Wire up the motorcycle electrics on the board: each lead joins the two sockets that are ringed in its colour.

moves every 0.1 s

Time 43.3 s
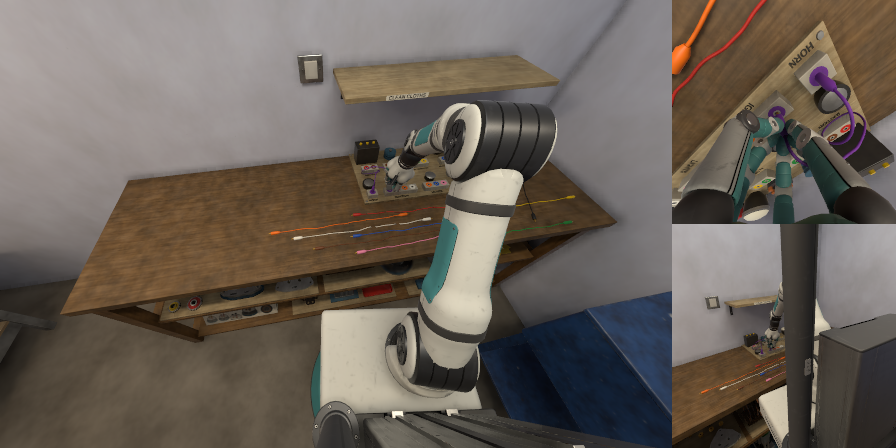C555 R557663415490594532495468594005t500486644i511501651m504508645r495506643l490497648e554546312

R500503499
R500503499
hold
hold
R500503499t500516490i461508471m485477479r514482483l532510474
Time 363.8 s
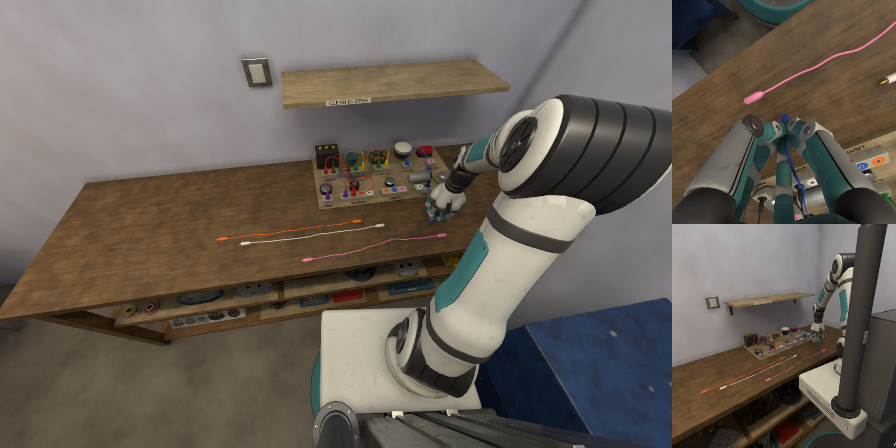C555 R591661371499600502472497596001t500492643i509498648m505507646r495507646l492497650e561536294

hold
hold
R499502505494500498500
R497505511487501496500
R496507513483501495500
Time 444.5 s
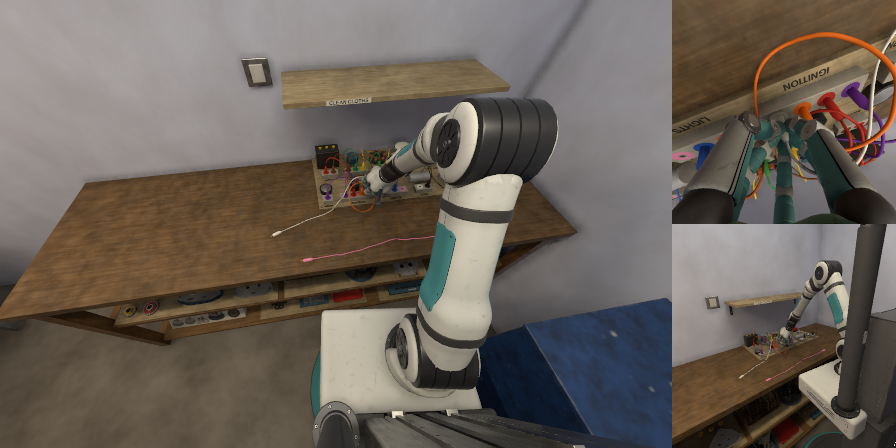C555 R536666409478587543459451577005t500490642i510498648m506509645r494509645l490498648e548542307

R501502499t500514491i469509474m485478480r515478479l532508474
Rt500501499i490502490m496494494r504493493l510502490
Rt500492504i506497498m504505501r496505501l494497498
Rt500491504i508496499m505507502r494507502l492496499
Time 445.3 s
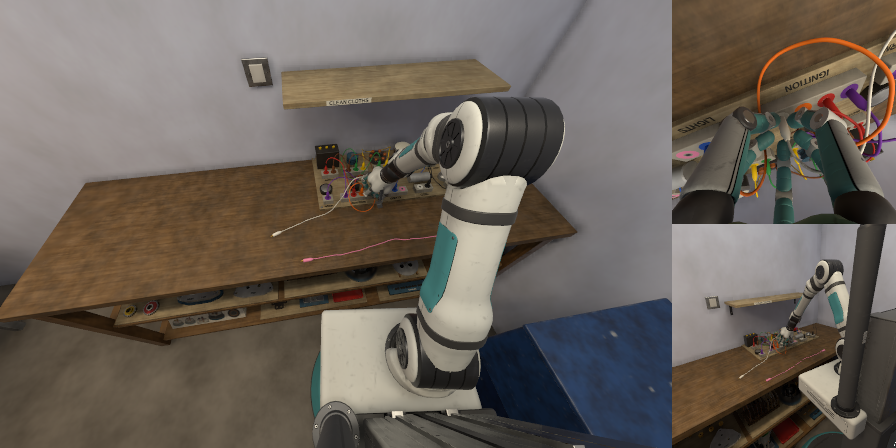C555 R536665408478587543459451577025t500479647i519494646m512517647r488516646l480494646e549541304

R508482486m499499500r501499500l501500501
R508474486
R506468484499502501500
R501465479498507504500
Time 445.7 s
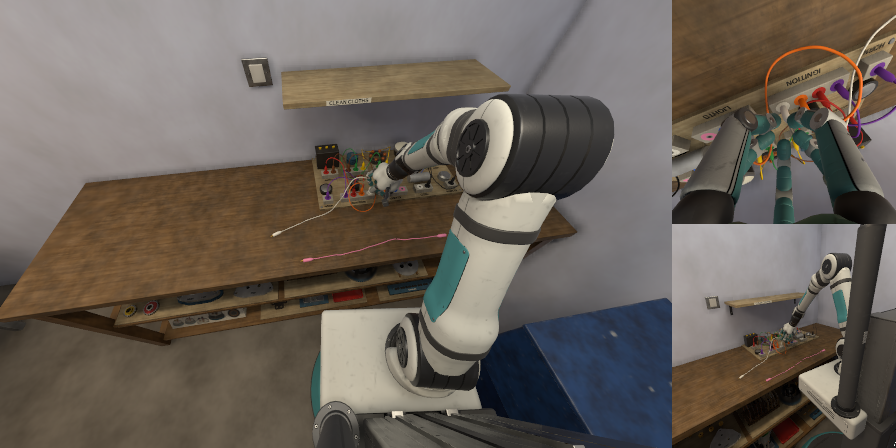C555 R539654401478587544460451578023t500480647i519494646m511516647r488516647l481494647e550536294

R493467475497512507500
R477478476494513508500
R463491481490512509500
R458500486488512509500
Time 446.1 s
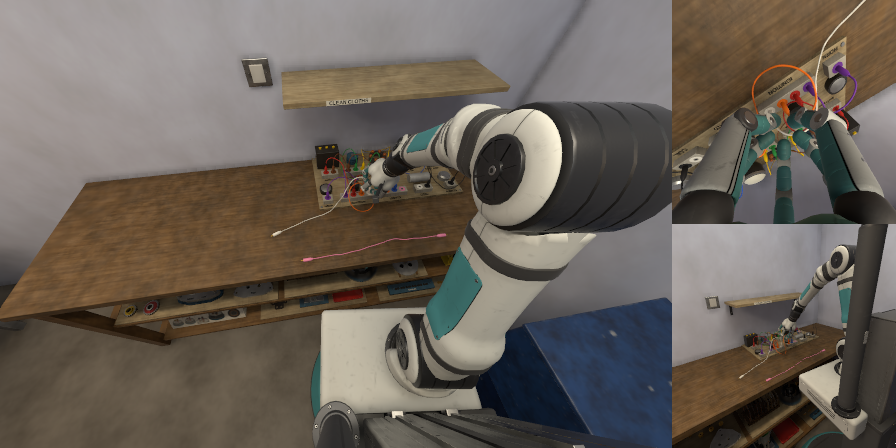C555 R530645392476588540481455587023t500480647i519494646m511516647r488516647l481494647e547532283

R461501488488512509500
R464501488488513508500
R465500489488514507500
R466501489489514505500
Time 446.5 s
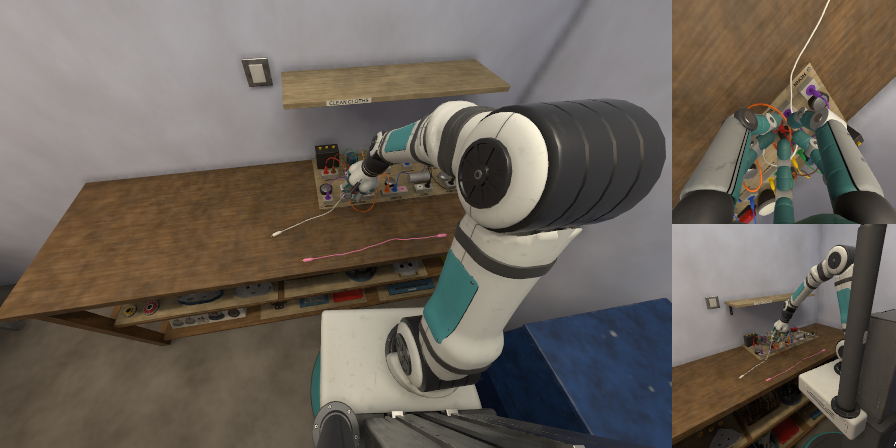C555 R516645387473591530500469595023t500480647i519494646m511516647r488516647l481494647e544532284

R467501489489514504500
R468500490489515503500
R468500489489516503500
R468501489489516502500
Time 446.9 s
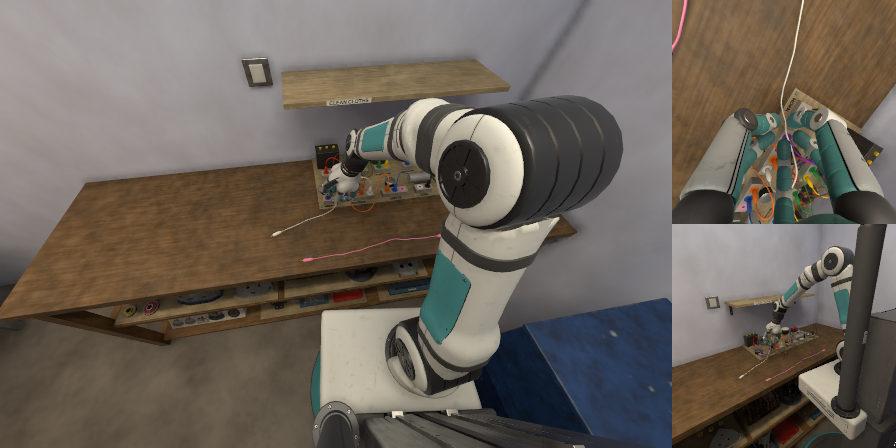C555 R499646382474595519525487596023t500480647i519494646m511516647r488516647l481494647e540533286

R468501489489516501500
R468500489490516500500
R468500489491516499500
R466501488492517498500
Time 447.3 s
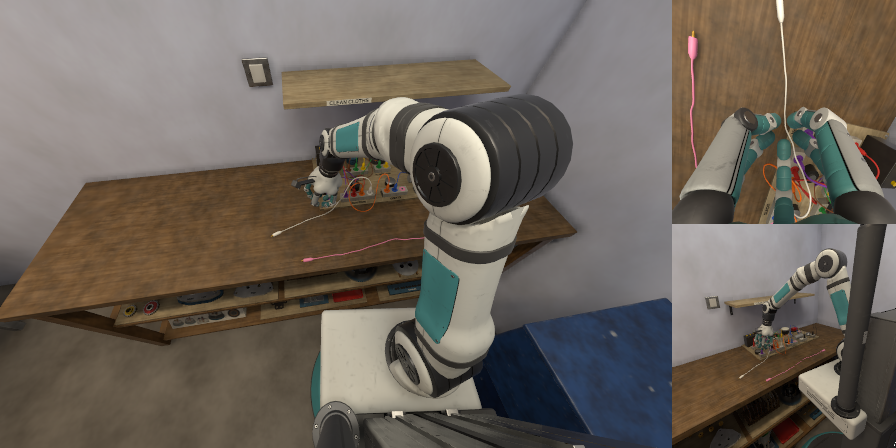C555 R487647377478597511545500589023t500480647i519494646m511516647r488516647l481494647e535535290

R465501488493517497500
R464500487494517497500
R462500487494518496500
R459501486496518496500
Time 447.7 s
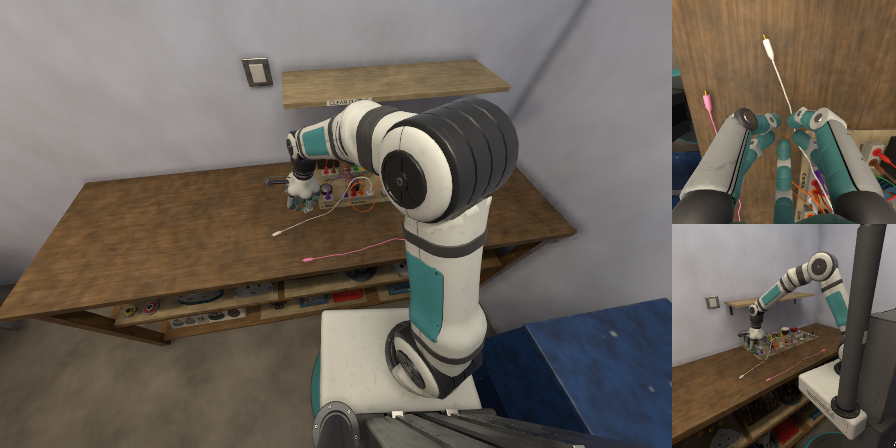C555 R472648372485599506566505575023t500480647i519494646m511516647r488516647l481494647e527537292

R457502485497518496500
R456506484497517495500
R457512485498516495500
R469521489498514495500
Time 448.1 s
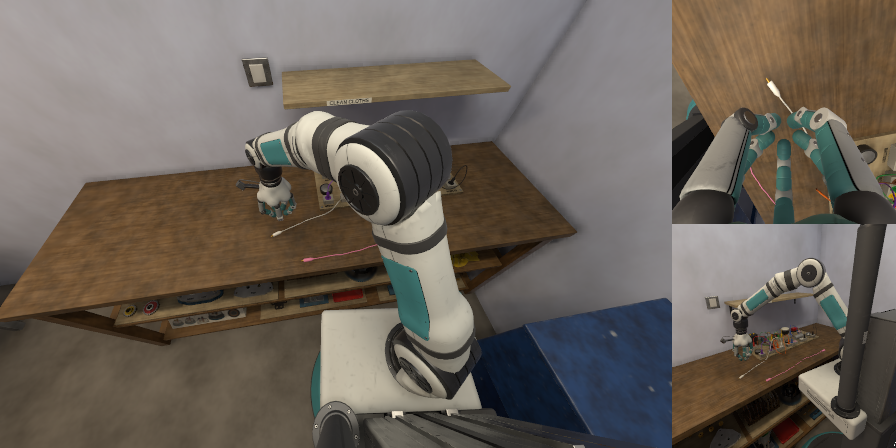C555 R451651365496600504585501553023t500480647i519494646m511516647r488516647l481494647e516543295

R483527493498512495500
R494526497498507496500
R499521499499503498500
R501511499
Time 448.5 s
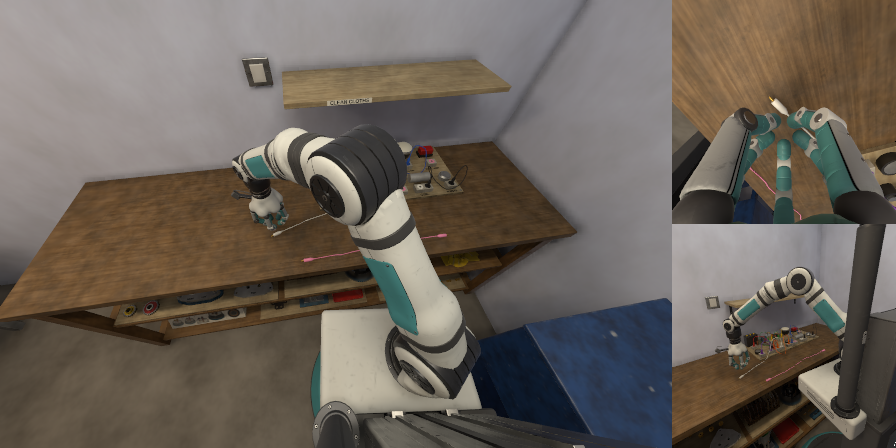C555 R446661363503600501590497543023t500480647i519494646m511516647r488516647l481494647e508549300

R502503499
hold
R501499499
Rt500489500i502500501m502502500r498502500l498499500
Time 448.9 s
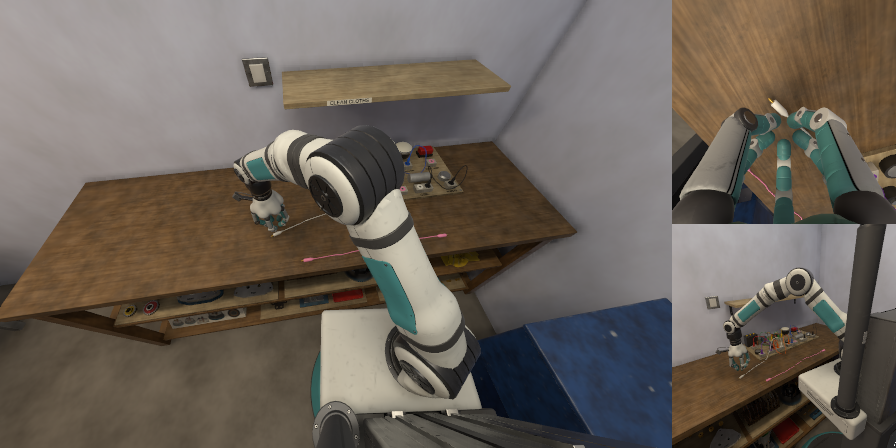C555 R446663363502600501591497542023t500480647i519494646m511516647r488516647l481494647e508549300

Rt500488499
Rt500487499
Rt500491500
Rl499500500
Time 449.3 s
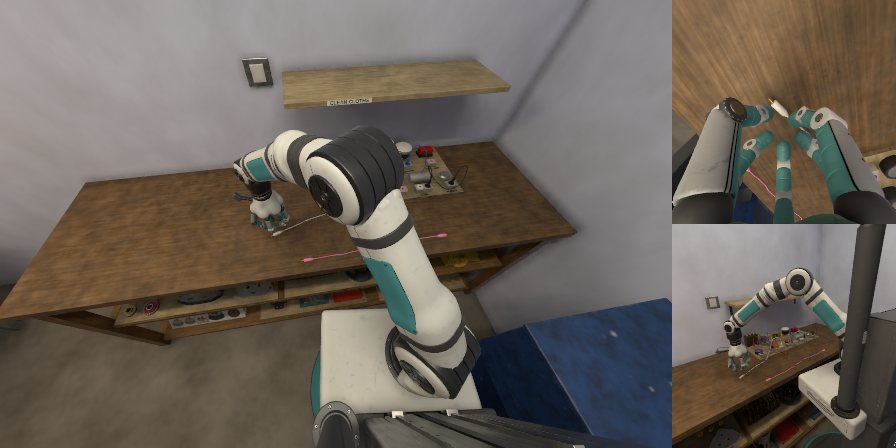C555 R446663363502600501591497542036t500466646i521494647m513518647r487518647l479493647e508549300

hold
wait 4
Ri497501500l504501500
hold
hold
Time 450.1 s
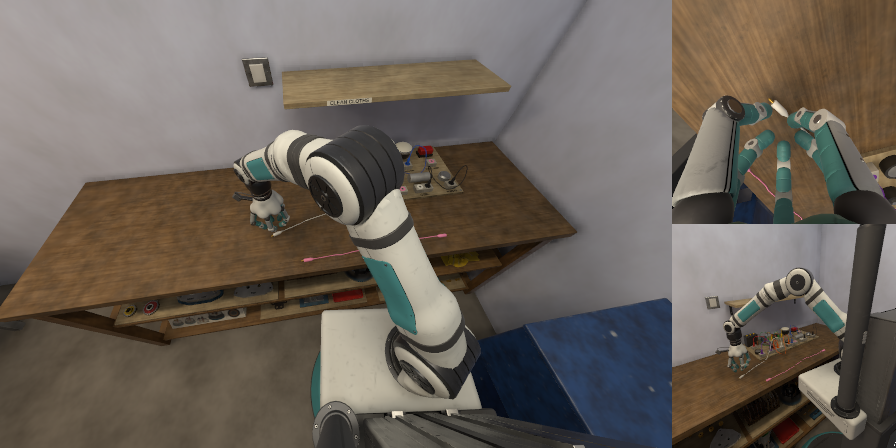C555 R446663363502600501591497542038t500464647i519494647m513518647r487518647l481494647e508549300

hold
hold
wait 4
R502505499500498500500
R503511499499495500500
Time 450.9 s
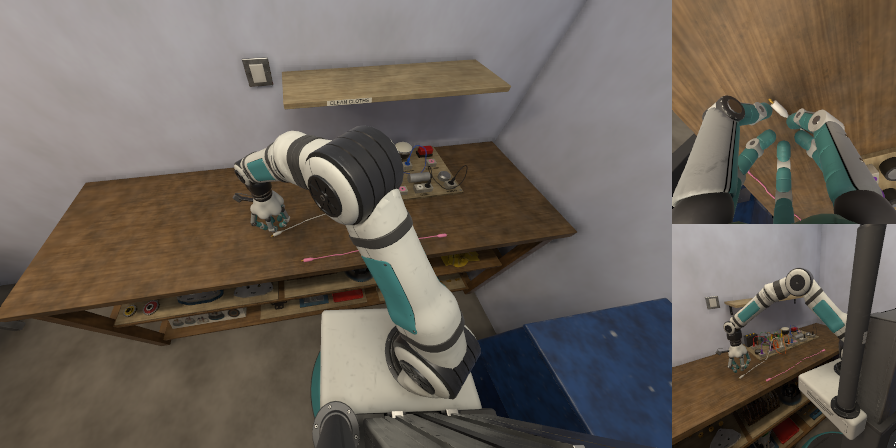C555 R447665363503600501590497544038t500464647i518494647m513518647r487518647l483494647e508550300

R504515499499493500500
R504516499500492500500
R503515498
R502513499500498500500
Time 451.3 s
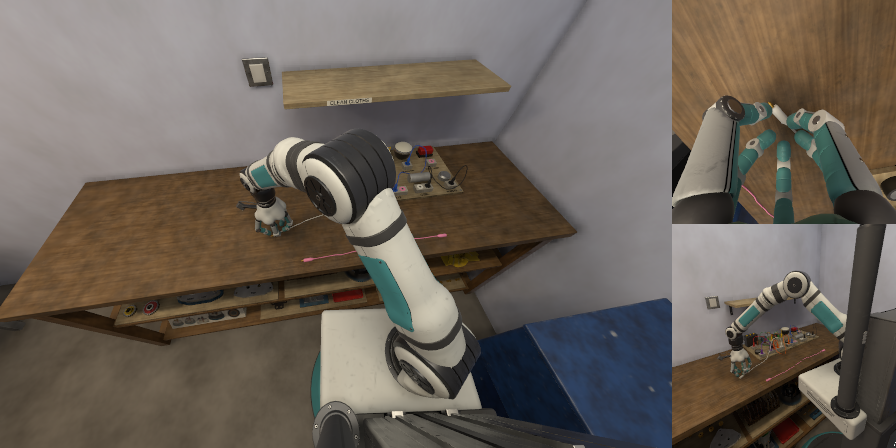C555 R448672363503600501586497552038t500464647i518494647m513518647r487518647l483494647e506552302

R501510499
R501508500
R501506499
R501505499
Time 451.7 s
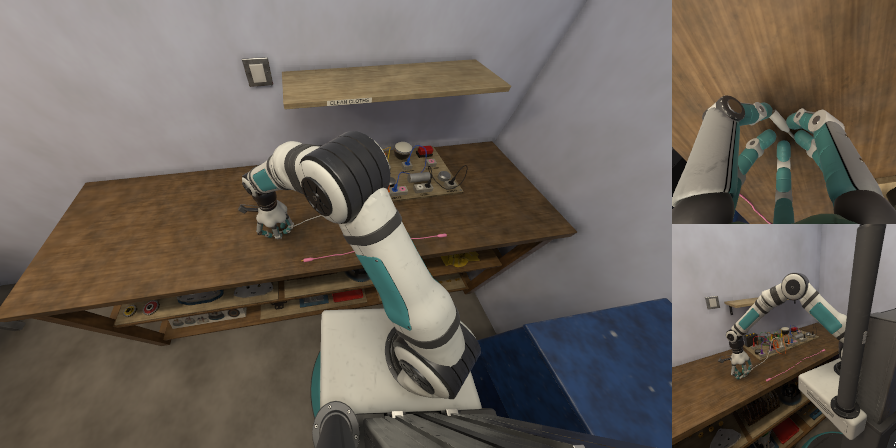C555 R448675363503600501585497552038t500464647i518494647m513518647r487518647l483494647e505553304

R501503499
R501502499
R501501499t500500499
hold
Rt500500499
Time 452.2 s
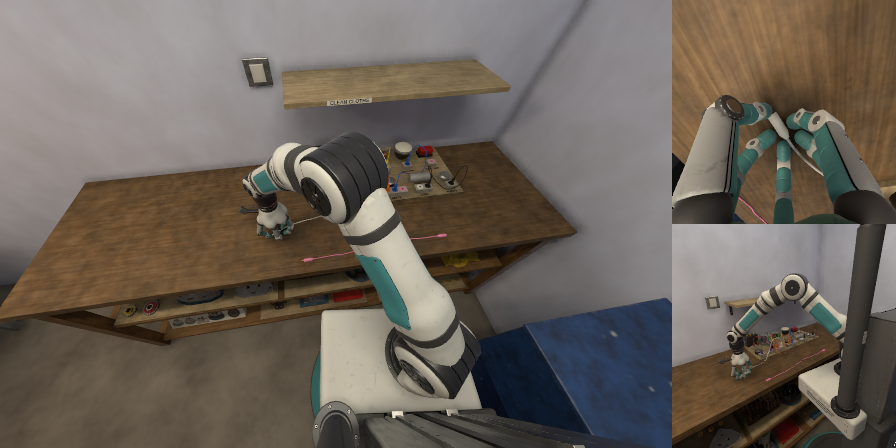C555 R448677363503600501585497552038t500464646i518494647m513518647r487518647l483494647e505554304

Rt500500499
Ri496501500m498497500r502497500l503501500
Rt500501501
Rm498497500r502497500l503501500
Rt500502502i496501500m498497500r502497500l503501500
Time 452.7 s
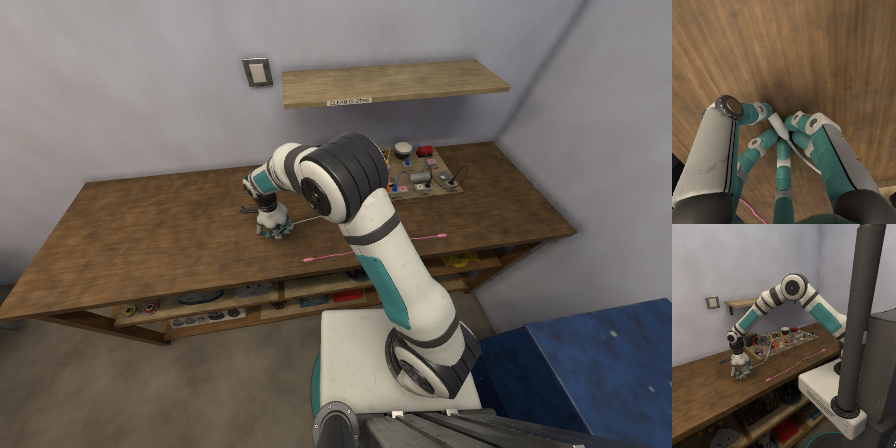C555 R448677363503600501585497552033t500464646i515495647m511515647r489515647l485495647e505554304

Rt500502502i496501500m498497500r502497500l503501500
Rt500502501m498497500r502497500l503501500
Rt500501500i496501500r502497500l503501500
Rt500499499l503501500
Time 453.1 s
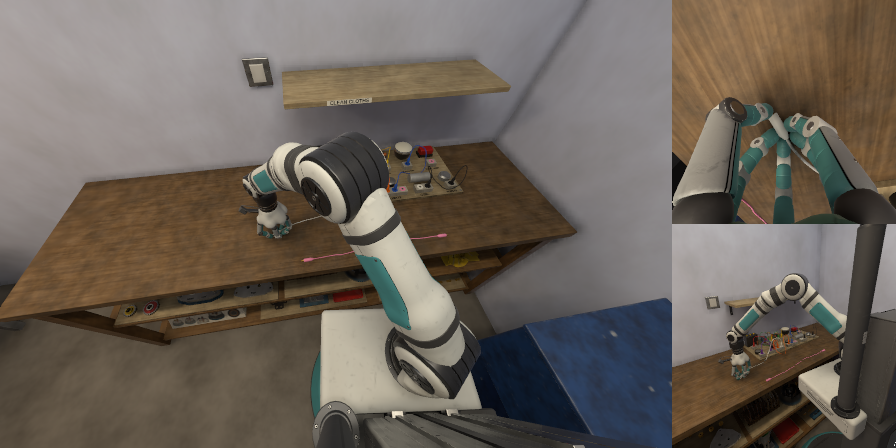C555 R448677363502600501585498552028t500465648i513496648m509512647r491512647l487496647e505554304

Rt500496499l503501500
Rt500495498i496500499
Rt500494498i494500498l504501499
Rt500497498i493501497l504501499
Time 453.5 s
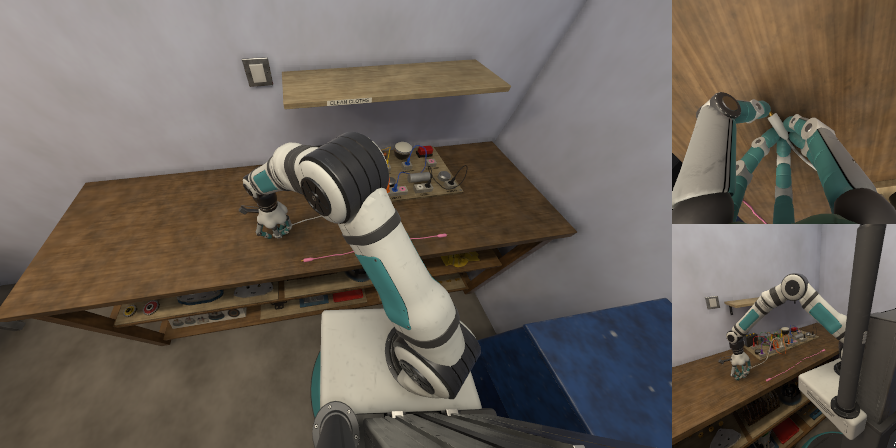C555 R448677363502600501585498552031t500460645i512496649m509512647r491512647l488496648e505554304

hold
hold
R501497499
R501493499t500504502i494502496l508502496
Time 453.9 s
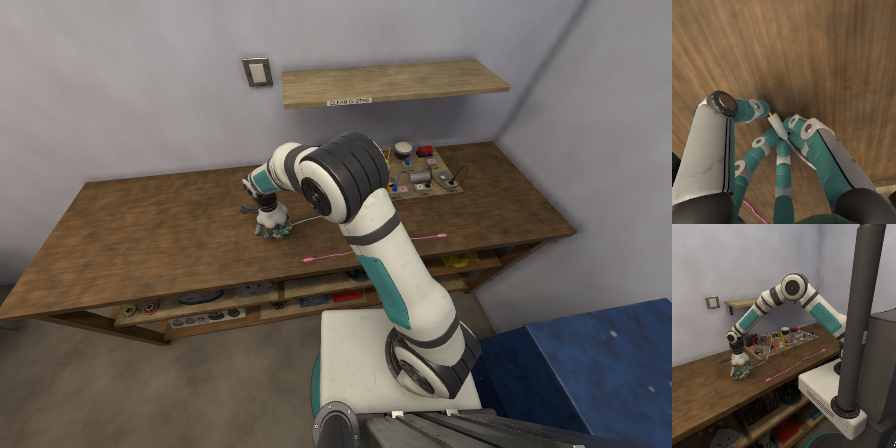C555 R448677363503600501585497552031t500460644i511496649m509512647r491512647l488496649e505554304

R501490500i492502496
R501487500
R501486499i492501496l509501496
R501486499l509500496
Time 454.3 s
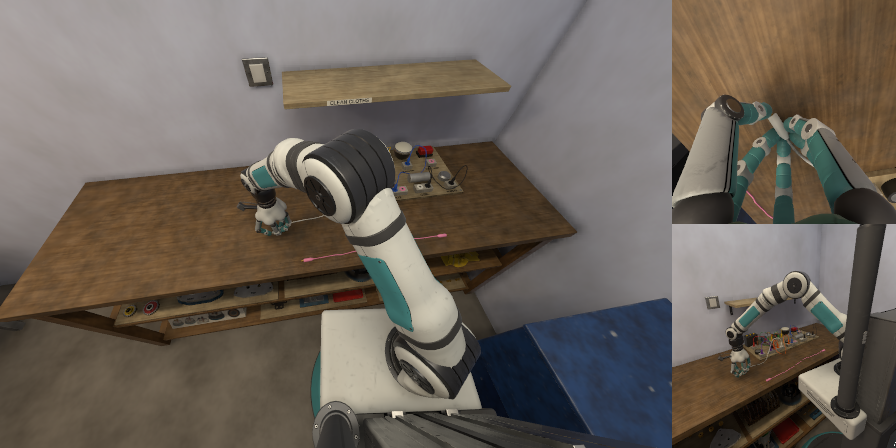C555 R448671363503600501585497552028t500464646i512497649m509512647r491512647l488497649e506552303

R501491499i491500496l509499496
hold
hold
Rt500505502i494502497l506502497
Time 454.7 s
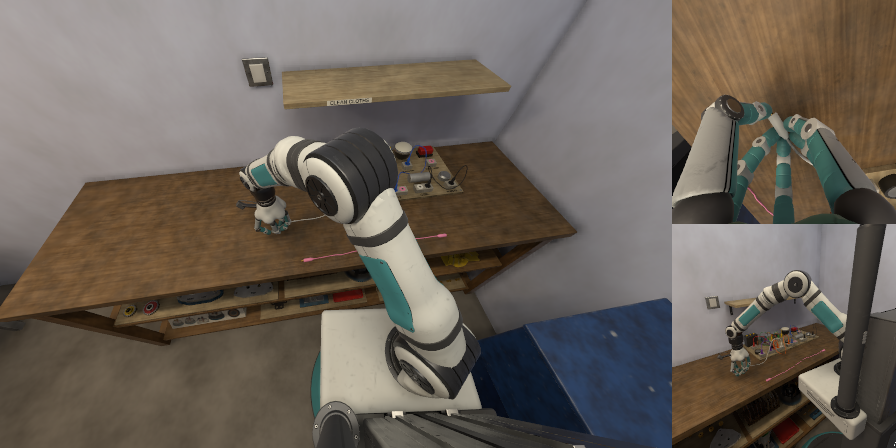C555 R448670363503600501585497552028t500464646i512496649m509512647r491511647l489496649e507551302

Rt500504503i492502496l508503496
Rt500504502
Rt500504502
Rt500504502i491500496
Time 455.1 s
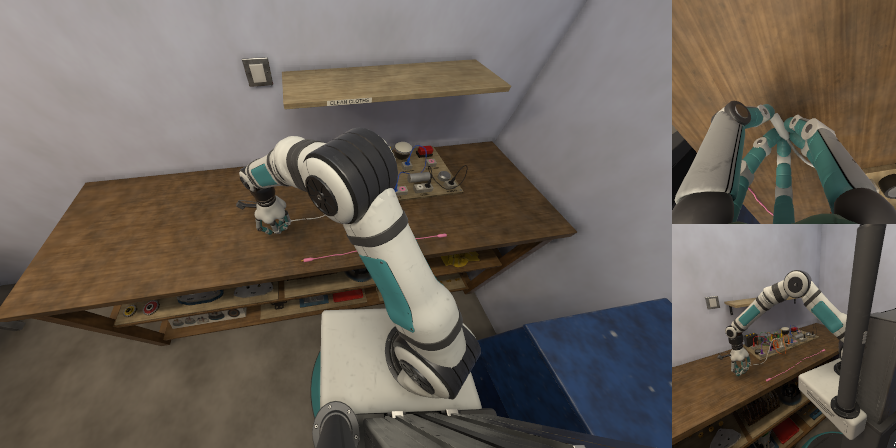C555 R448670363503600501585497552025t500468650i512498649m509512647r491512647l489498648e507551302

Rt500504502i491499496l509500496
Rt500508500i490498496l509499496
hold
hold
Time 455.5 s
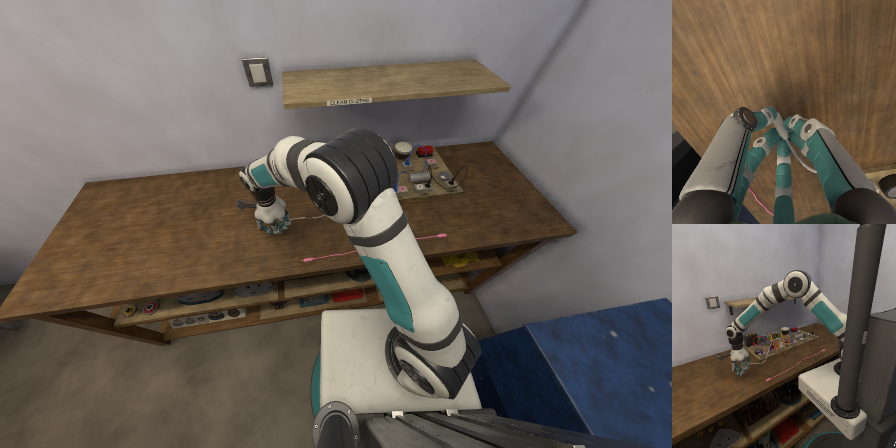C555 R448670363503600501585497552021t500473651i512496649m509512647r491512647l489497649e507551302

hold
hold
Rt500507496i495501497l505501497
Rt500508496i494502497l507501497
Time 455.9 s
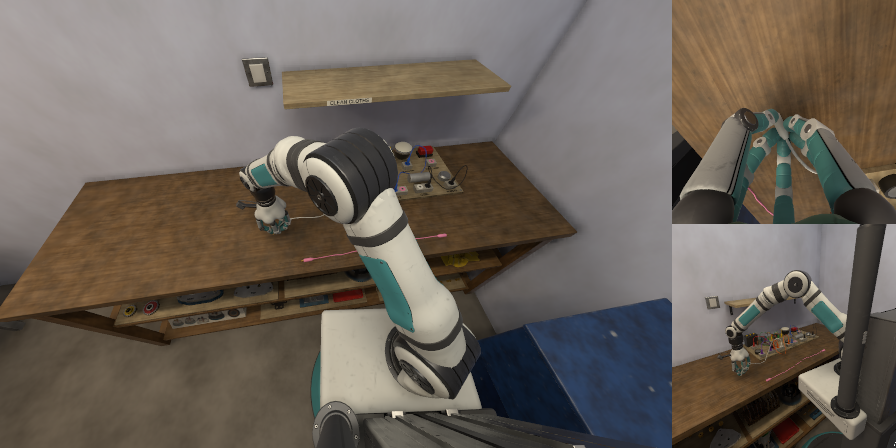C555 R448670363503600501585497552019t500477649i512497649m509512647r491512647l488497649e507551302

Rt500509496i493502497l508501496
Rt500509495i492501496
Rt500508495i491500496l509499496
Ri491498496
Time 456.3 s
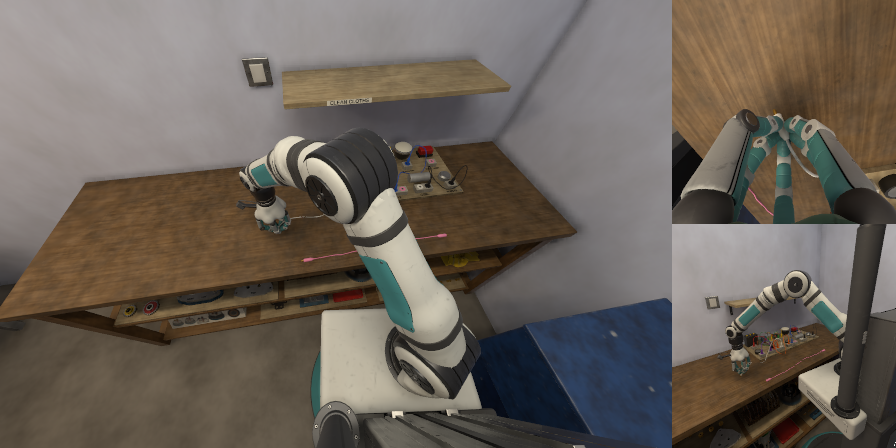C555 R448670363503600501585497552014t500485645i512498649m509512647r491512647l489497649e507551302

hold
hold
hold
R500496500t500496502i495500498m497496500r503496500l504500498
R500493500m496495500r504495500
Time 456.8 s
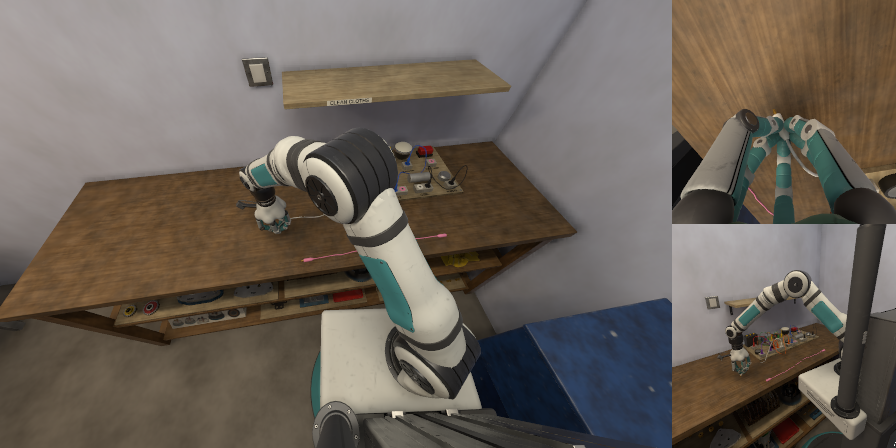C555 R448670363503600501585497552014t500485645i512497649m509512647r491511647l489497649e507551302

R501490499
R501489499m495493500r505493501
R501487499i493502497m495493501r504494500l506502497
R501486499t500507497i484506491m493490492r508489491l515505491
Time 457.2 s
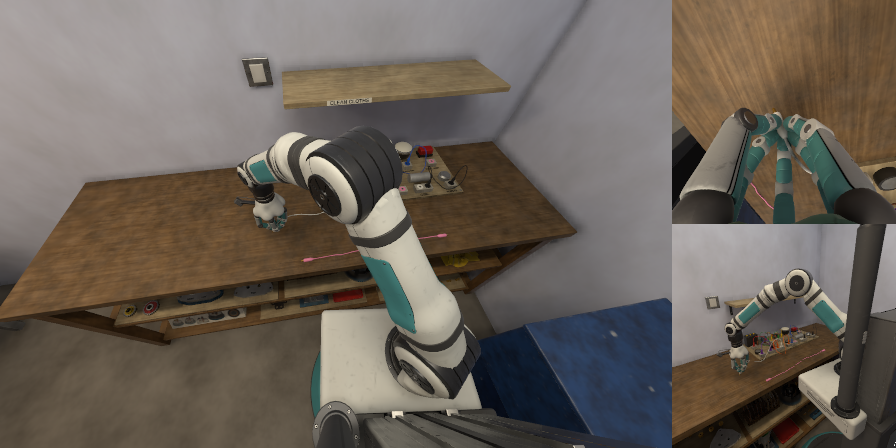C555 R448665363503600501585497552010t500481647i512496650m506508650r494508651l488496649e508550301

R501485499t500514493i475509483m488482483r513482482l524509484
R501486499t500518489i469511476m484478475r516478476l530511477
R501491499t500516490i470510477m485479478r516479479l529511478
Rt500515491l529509479
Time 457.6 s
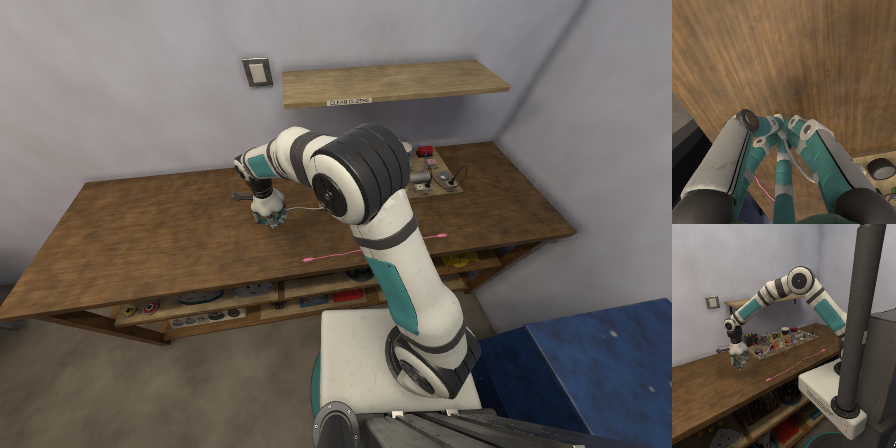C555 R448661363503600501585497552005t500485645i510497648m505507647r495507647l489497648e509548299

Rm485479481r515479481
hold
R501496499t500513492i472508480m485480482r514480482l527508481
R503486499501499500500t500512493i474507482m487482484r513481484l525507483
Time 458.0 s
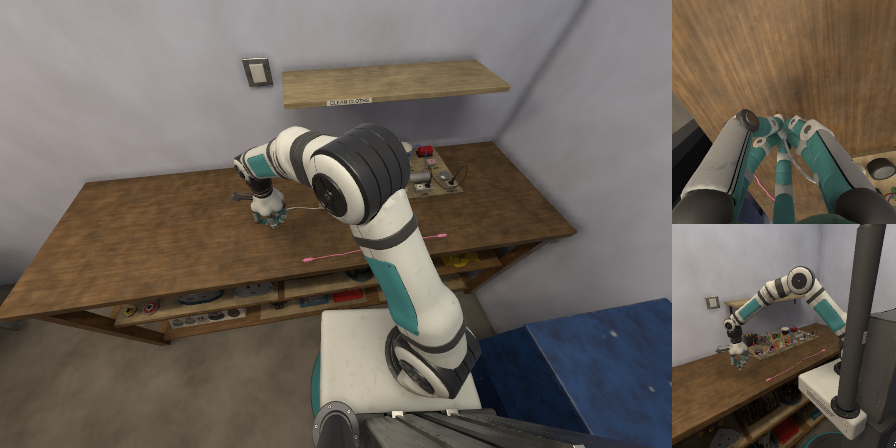C555 R448660363503600501585497552005t500485645i511497648m505507647r495507647l489497648e509548299

R507476500t500511494i475507483m488483485r512483485l524507484
R521472501501498500500t500510494i476506484m489483486r512484486l523506485
R536473504502496499500t500510495m489484487r511484487
R546476505503495498500t500509495i477506485r511485488l522506486
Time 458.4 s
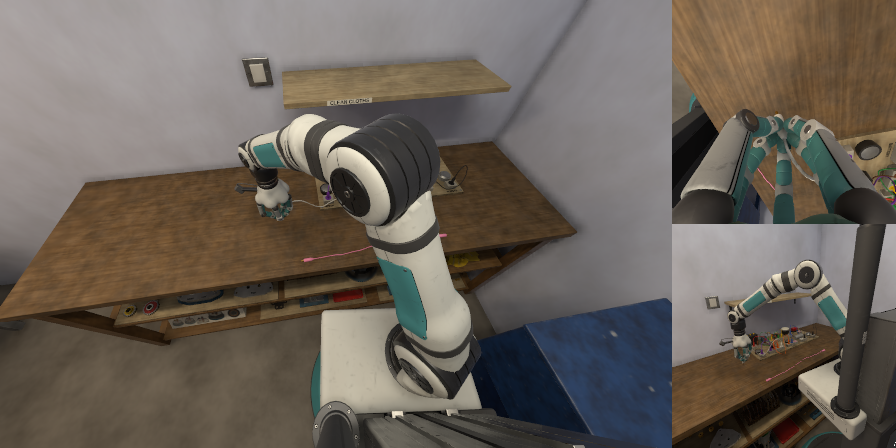C555 R456650364503600503583496555006t500484645i511497649m505507647r495507647l489497648e517542295

R550481505503494497500
R551483505503493497500m490485488l521506487
R551483506503493497500i478506486r510486489
R551483505503493497500
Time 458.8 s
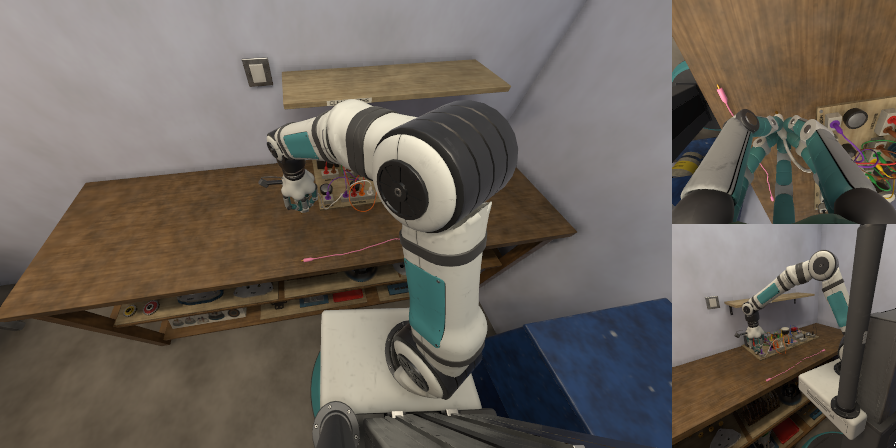C555 R475643367505600507578491562006t500484645i511497649m505507647r495507647l489497648e528536288

R551484505504493497500
R551484505504492497500
R551484506504491496500
R552485506504491496500
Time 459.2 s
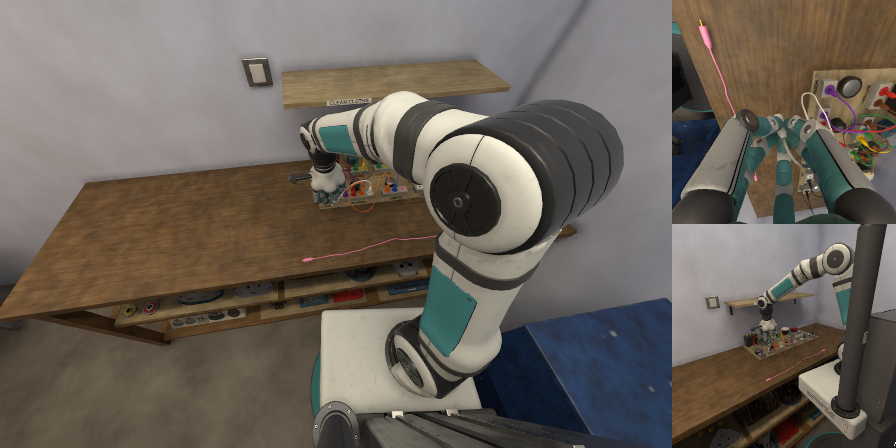C555 R499636371508599515569484571006t500484645i511497649m505507647r495507647l489496648e538531280

R552487508504491496500
R552491510505491497500
R552494511505491497500
R552497513505491496500
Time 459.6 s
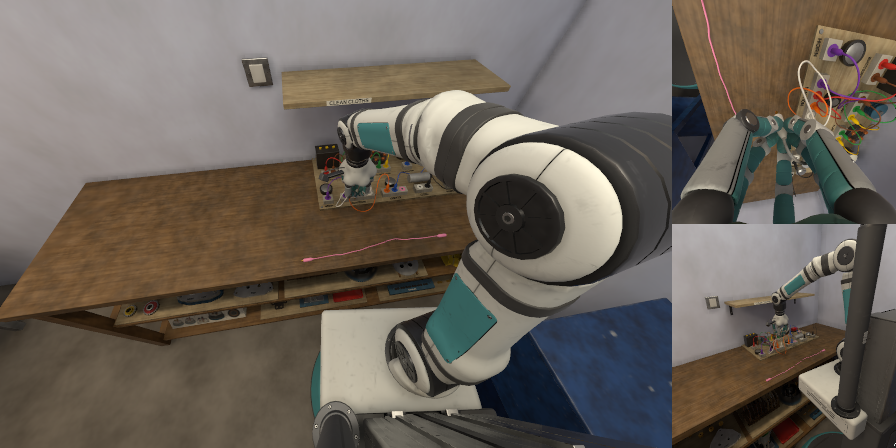C555 R521632376510597522558476578006t500484645i511497649m505507647r495507647l489497648e544530273

R551500515505491496500
R551501515505492496500
R551501516505492496500
R552501516504491497500
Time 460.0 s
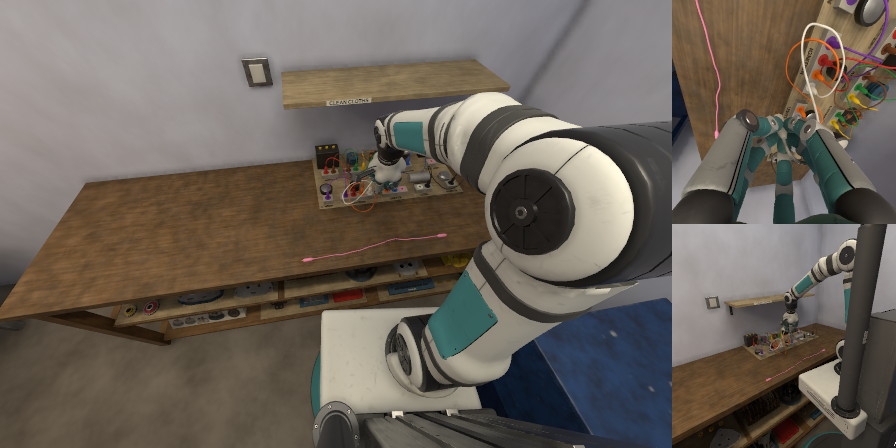C555 R540632382511595530547469583006t500484645i511497649m505507647r495507647l489497648e546530272

R552502515504491497500
R551503516505492496500
R550506517505492496500
R547511520504493497500
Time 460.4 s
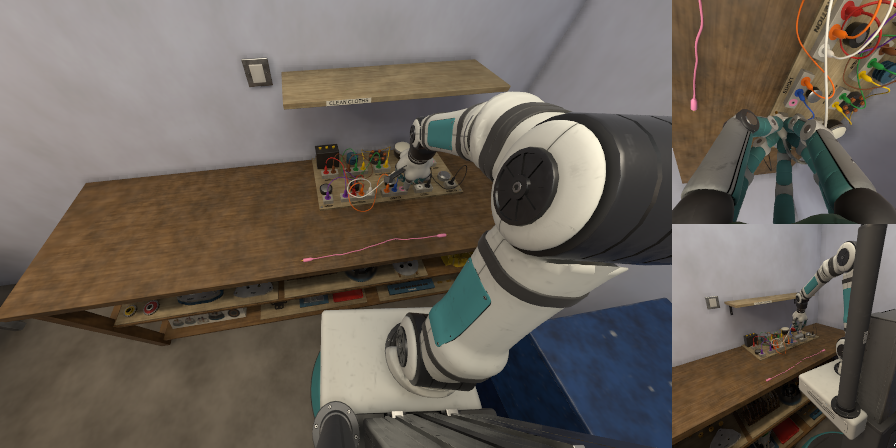C555 R565634391511592538533461586006t500484645i511497649m505507647r495507647l489496648e549530277

R544517523503493497500
R538524526503493497500
R533529528504494498500
R527531530504495498500
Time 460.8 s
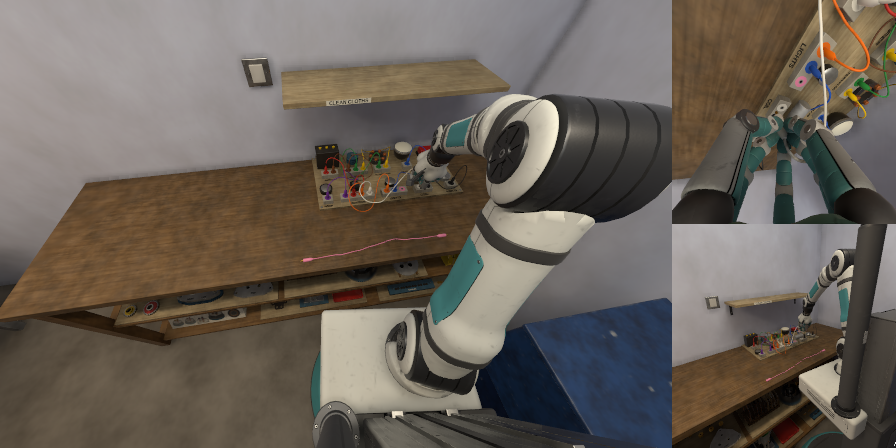C555 R581644402510590543523456587006t500484645i511497649m505507647r495507647l489496648e555535291

R523531531503495498500
R517527529502496498500
R511522526
R506516522
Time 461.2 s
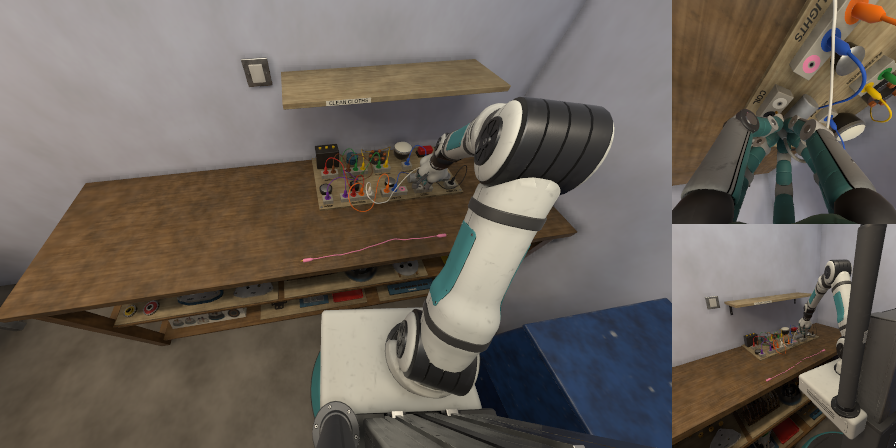C555 R589655413509589545517454587006t500484645i511497649m505507647r495507647l489496648e560542305

R503511517501500500500
R501505509
R500501503
hold
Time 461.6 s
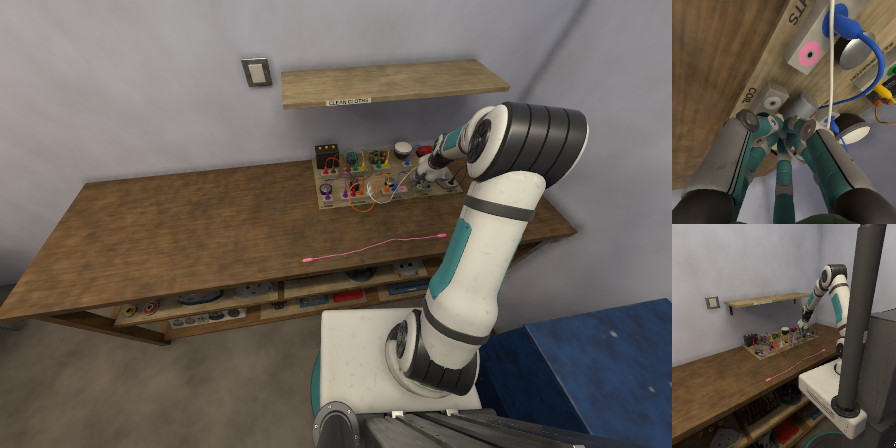C555 R590659420509588546517453587006t500484645i511497649m505507647r495507647l489496648e562546310

hold
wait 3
R499499498
hold
R500499499
